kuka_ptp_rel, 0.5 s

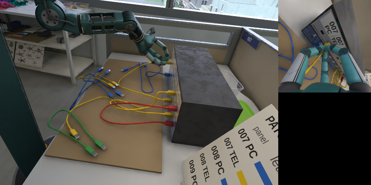R joints 22 -4 97 26 -56 57, 497 -170 119, 59 -55 -59, -38 -83 40, 4, tips 0 -8 153, 8 5 152, -11 7 153. Torso joints 762. Base. Camera -55 -687 442, 52 64 -57, 81 -59 7

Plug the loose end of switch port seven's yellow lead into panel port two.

PTP_REL {A1 0.55, A2 1.25, A3 -0.82, A4 0.24, A5 -0.65, A6 -0.36}
GRIP(2.5)
